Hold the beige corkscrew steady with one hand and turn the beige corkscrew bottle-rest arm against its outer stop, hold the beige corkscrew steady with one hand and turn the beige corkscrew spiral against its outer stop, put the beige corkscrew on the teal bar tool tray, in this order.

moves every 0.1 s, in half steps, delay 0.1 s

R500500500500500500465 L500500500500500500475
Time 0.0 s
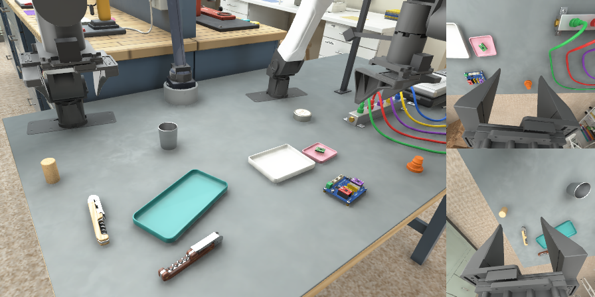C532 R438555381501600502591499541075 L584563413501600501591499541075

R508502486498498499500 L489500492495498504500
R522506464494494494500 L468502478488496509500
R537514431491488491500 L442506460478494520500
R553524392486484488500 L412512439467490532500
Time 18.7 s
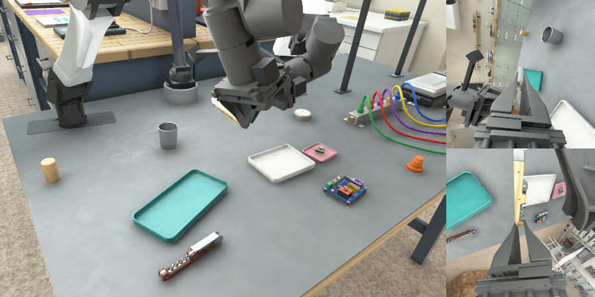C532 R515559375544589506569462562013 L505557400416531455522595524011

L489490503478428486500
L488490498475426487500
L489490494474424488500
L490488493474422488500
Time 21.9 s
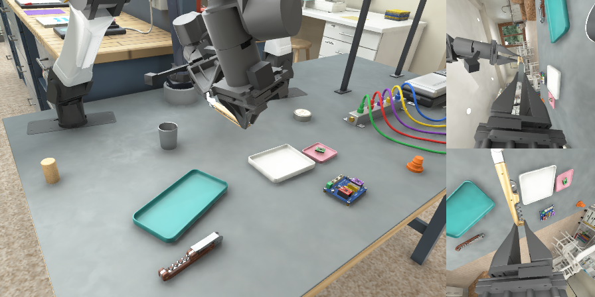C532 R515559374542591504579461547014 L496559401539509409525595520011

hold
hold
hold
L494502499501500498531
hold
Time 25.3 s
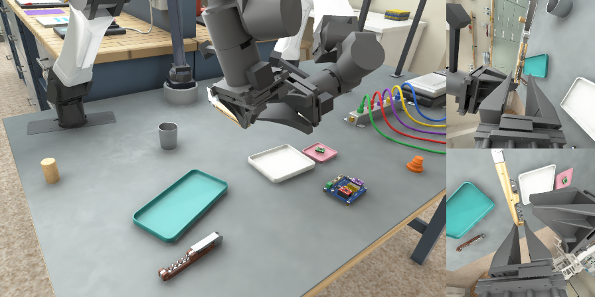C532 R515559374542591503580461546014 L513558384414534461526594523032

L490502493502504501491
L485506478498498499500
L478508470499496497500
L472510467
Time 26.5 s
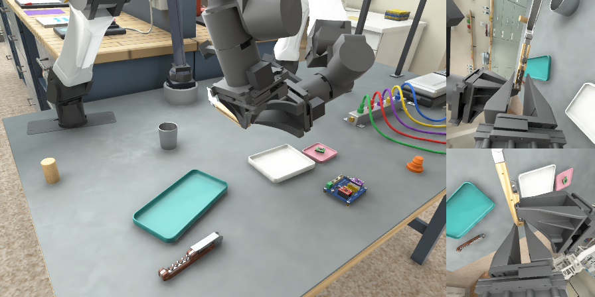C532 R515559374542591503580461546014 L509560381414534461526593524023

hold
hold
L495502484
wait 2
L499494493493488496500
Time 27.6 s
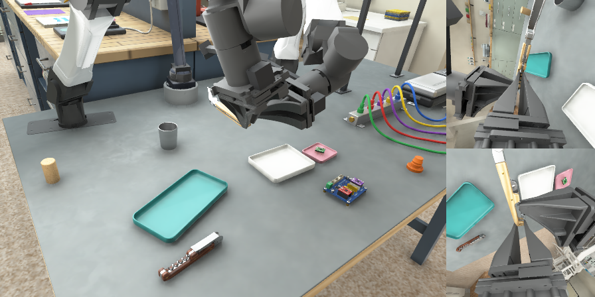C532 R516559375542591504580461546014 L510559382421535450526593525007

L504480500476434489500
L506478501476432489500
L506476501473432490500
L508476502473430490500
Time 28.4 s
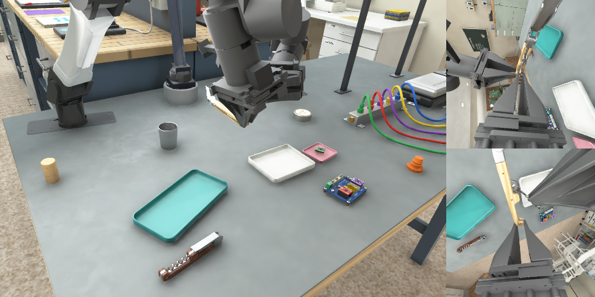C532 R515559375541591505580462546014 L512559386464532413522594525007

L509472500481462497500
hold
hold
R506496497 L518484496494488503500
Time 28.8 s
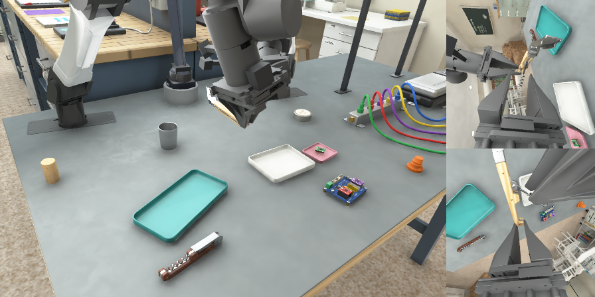C532 R515559375541591504580462546014 L510557387484526405521595523035

L507496495501510503500
L501508489508530502500
L499510490513550505500
L497510489516564509500
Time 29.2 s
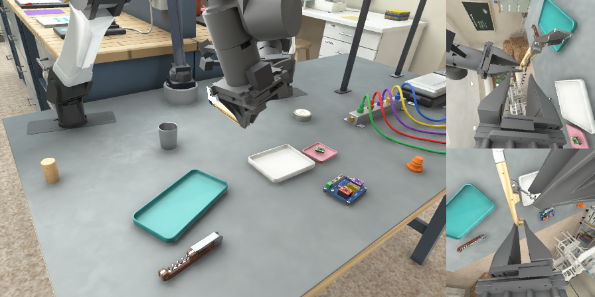C532 R515559375541591504580462546014 L512557386486526404521595523035

L488510493517572511500
L477508506516574513500
L472510514514566512500
L473508520510556510500
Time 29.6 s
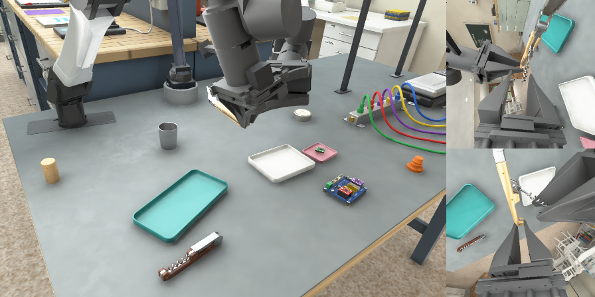C532 R515559375541591504580462546014 L516557382465530411522595523035

hold
L483504516506528506500
hold
hold
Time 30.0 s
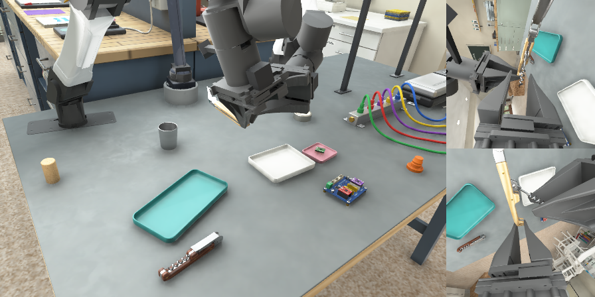C532 R515559375541591504580462546014 L513558384447531421523595522035

L497496505496504498492
L497494510491498495466
hold
L497488510
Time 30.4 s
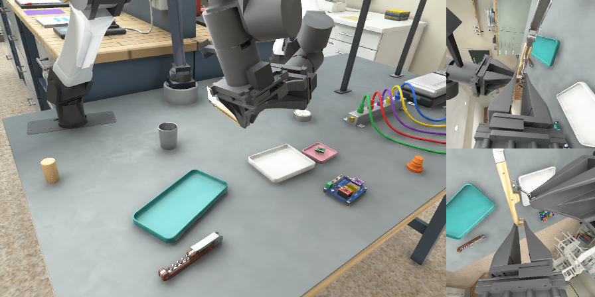C532 R515559375541591504580462546014 L512559385444531423523595522007

hold
L498490508492496498500
L498488508491488500500
L499486511489474499500
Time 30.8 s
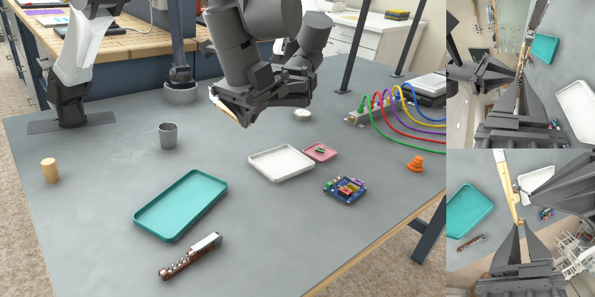C532 R515559375542591504580461545014 L512559386446531422523595521007

L499486515486458497500
L499484518483444493500
L501484519481436492500
L502486517480430491500
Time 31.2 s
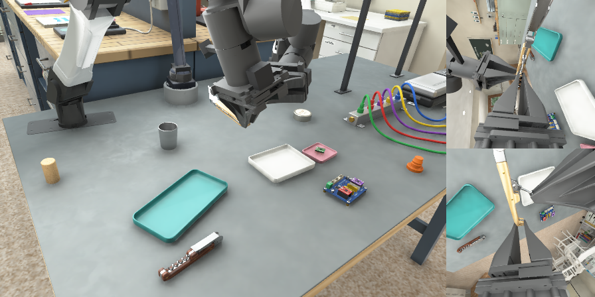C532 R515559375541591504580461545014 L512558387457529414522595521007

L503498515482428488500
L503506511483426486500
L500494504480424487500
L497480501478424490500
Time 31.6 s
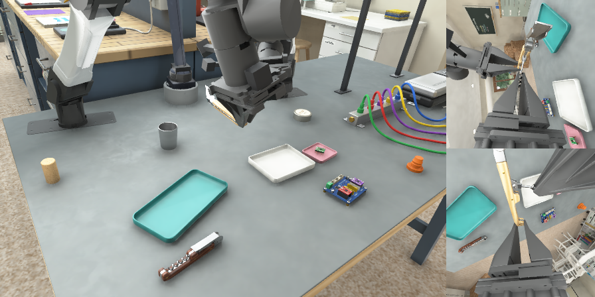C532 R514560375540592505580463546014 L511558390486524404521595521007

L498476499477432492500
L500476500480442494500
hold
L508476498487470500500
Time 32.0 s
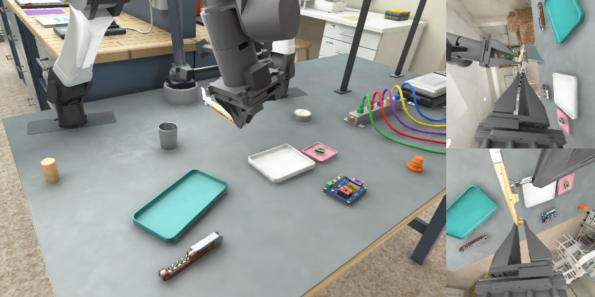C532 R514560375539592505580463547014 L509558391516517403521596520007

L509476496
L508476493
L507476492491488504533
hold
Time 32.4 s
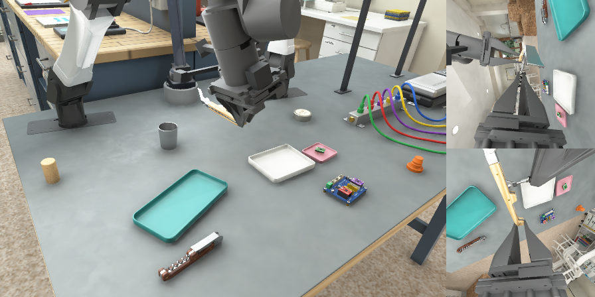C532 R514560376540591506579462548014 L509558391525515404522596520007

hold
hold
L495482497494498506520
L499490518501504503500
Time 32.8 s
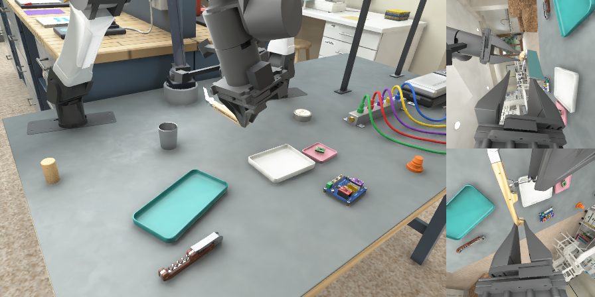C532 R515559375541591505580461546014 L511558391528514405521596520040

L513496539504506500500
L559492550507496499500
R500498491500506500500 L610492553507482499500
R476502485500516509500 L650500533507466499500
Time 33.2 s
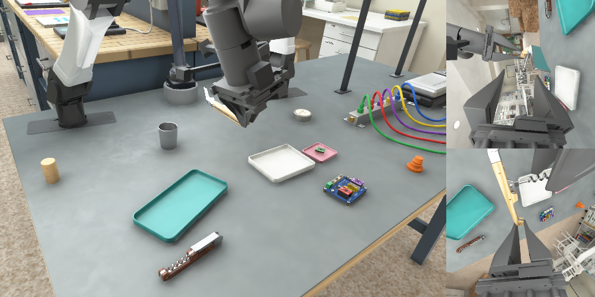C532 R515559375542591505580461546014 L512556394527513405521596519060

R447508472501530519500 L676512515510452499500
R418516449504554527500 L683524506511446497500
R393524429506576535500 L679528506513446498500
R377522413505594537500 L658524510510452499500
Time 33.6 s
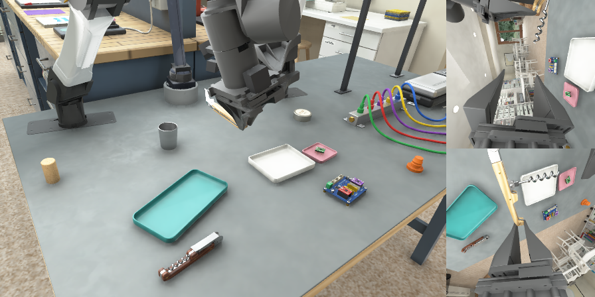C532 R513561373538592503584464540014 L534552396544513411516596522060

R374516405501604537500 L628516515507460499500
R376514406497608535500 L583512515
R378518409494610533500 L545512513
R380524406490610531500
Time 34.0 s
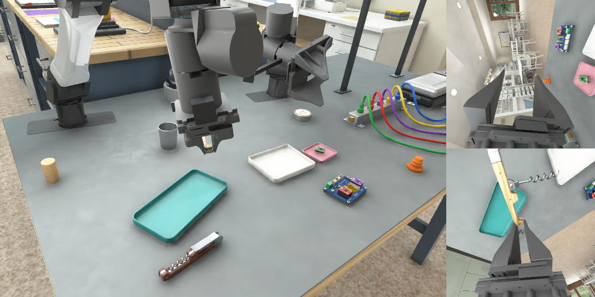C532 R497567360521598494598479502013 L555554396562515423511595528060

R381532404487610529500
R387542410484602525500
R399552423483590523500
R426560447486566517500
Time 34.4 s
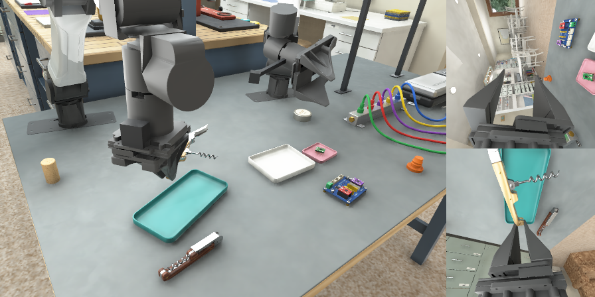C532 R481574348501599487590494457013 L557554396564515425510595528060

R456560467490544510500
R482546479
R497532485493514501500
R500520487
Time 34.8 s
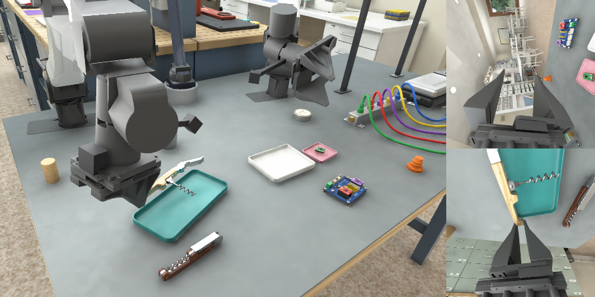C532 R471583343488598486576500435014 L557554396564515425510595528060

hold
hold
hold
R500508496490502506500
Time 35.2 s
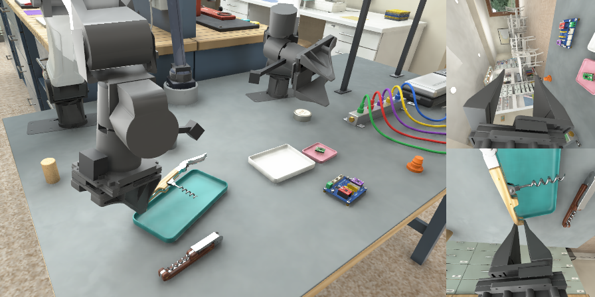C532 R472584342489598485575498434014 L557554396564515425510595528060

R503504495481500510500
R506502494474498515500
R511494492466496516500
R516486488462494516500
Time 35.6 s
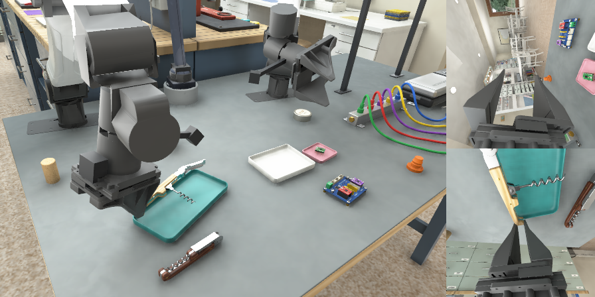C532 R471586342485597482575499434014 L557554396564515425510595528060

R514478483461496513500
hold
R502472479473502504500
hold
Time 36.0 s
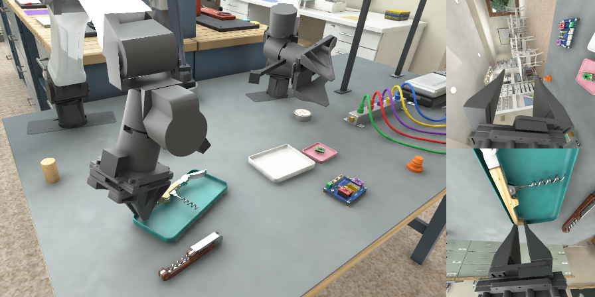C532 R473588343478593470578498438014 L557554396564515425510595528060

hold
R504482493488496498500
R508488498488492496500
R510490499488490496500
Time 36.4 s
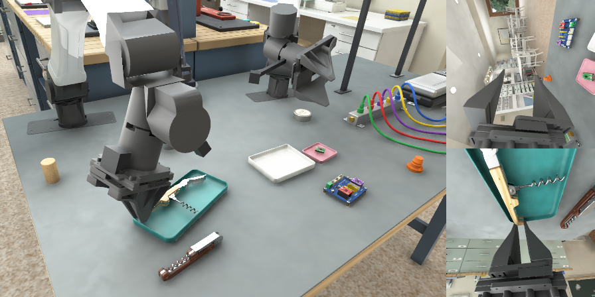C532 R473587341477591466578497437014 L557554396564515425510595528060

hold
hold
R507486495490494497500
hold
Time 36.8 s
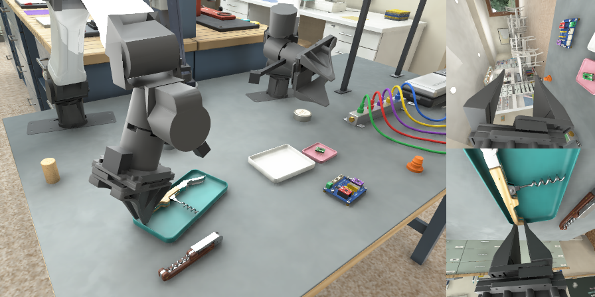C532 R473588341478591464579495439014 L557554396564515425510595528060

hold
R508492502494494499500
R509496505
R511498506
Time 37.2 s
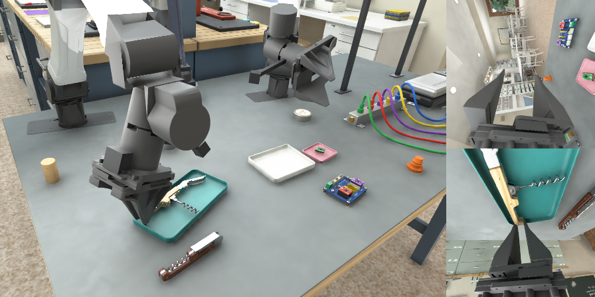C532 R474588341479591464580494440014 L557554396564515425510595528060

hold
hold
hold
R504494502496498500510
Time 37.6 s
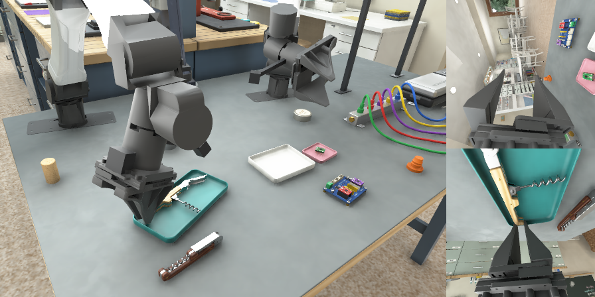C532 R474589342479591463580494441014 L557554396564515425510595528060

R504494502496498500505
hold
hold
R503490499
R505468498494498499500
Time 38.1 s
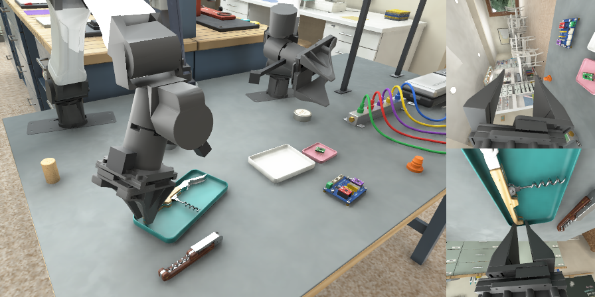C532 R475589342479591463580494441019 L557554396564515425510595528060

R507442495494498499540
R506408497494498499540
R504372497494498499526
R483346489492504498500
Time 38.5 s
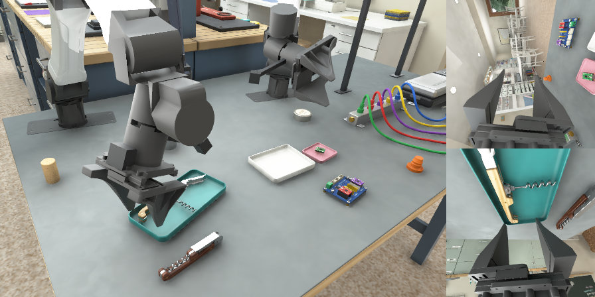C532 R475587342479591463580495441057 L557554396564515425510595528060

R454340484494512499500
R412364469499522502500
R373402454502534505500
R340440443505544507500
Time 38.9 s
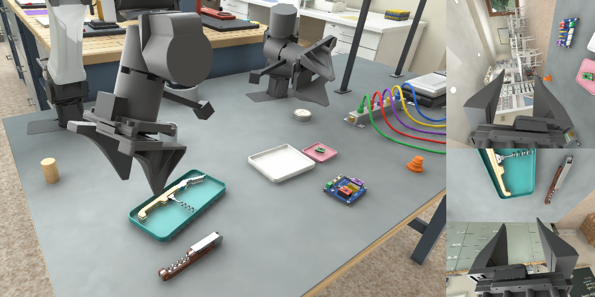C532 R473567337481590460578489438060 L557554396564515425510595528060

R324466444508548507500
R327474450506548506500
R336474450503546504500
R339476457499546502500
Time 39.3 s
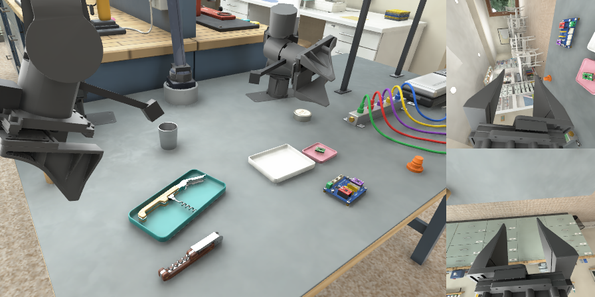C532 R451563329471590468564494423060 L557554396564515425510595528060

R344480466499544502500
R361486475500540500500
R388488485500532500500
R430488492
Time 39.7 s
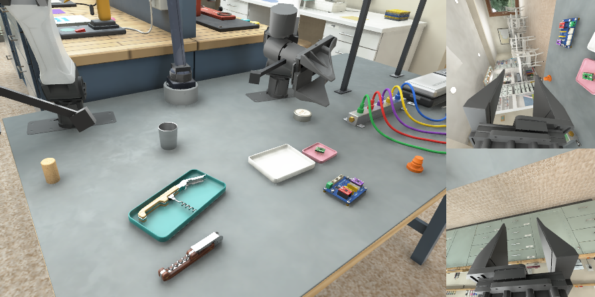C532 R426562323464590477543495410060 L557554396564515425510595528060

R463488496
hold
hold
hold
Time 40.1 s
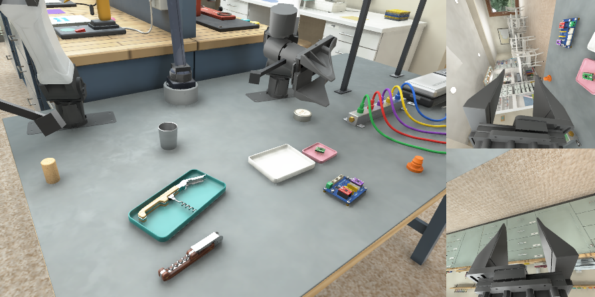C532 R419562322462590479538495408060 L557554396564515425510595528060

hold
hold
hold
hold
